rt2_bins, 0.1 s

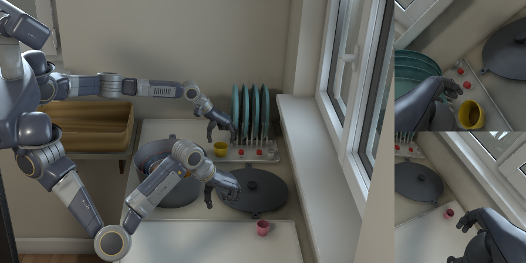R 572 -258 192, 0 0 -100, 99 17 0, 54, tips 15 12 124, 24 81 125, 6 81 125, -10 40 66, -22 39 59. L 735 259 74, 3 -1 -100, -96 26 -3, 68, tips 15 -5 125, 24 -88 125, 6 -88 125, -10 -40 66, -21 -39 60. Base. Camera 167 -1486 1206, 22 83 -51, 97 -26 1

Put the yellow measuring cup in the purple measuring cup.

0 128 128 128 128 128 128 111 128 128 128 128 128 128 128 128 128 128 128 128 128 128 128 127 128 124 128 128 128 87 128 125 128 128 131 128 127 131 128 128 128 128 128 128 128 128 128 128
